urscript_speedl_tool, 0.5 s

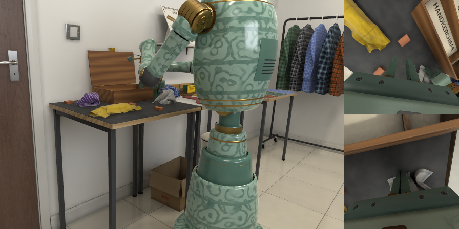R -90 280 1634, -4 100 2, 63 1 77, 2. L -161 173 1458, -18 97 16, 4 -15 99, 24. Base. Camera 1094, 1 22 98, 100 -4 0

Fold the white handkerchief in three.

speedl(in_tool([0.007, 0.008, -0.012, 0.01, 0.00, 0.00]), a=5) # right
rq_move(248) # right
speedl(in_tool([-0.007, 0.005, 0.002, 0.00, -0.01, -0.06]), a=5) # left
rq_move(183) # left
set_base([0.000, 0.000, 0.000])
